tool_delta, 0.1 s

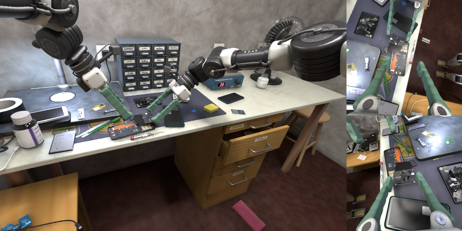R -53 377 608, -69 68 -25, -34 0 94, 69. L -149 303 514, 44 87 24, 49 0 -87, 80. Camera 413, 4 53 85, 100 -7 0

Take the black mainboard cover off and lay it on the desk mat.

R492512490492499507494 L500500500
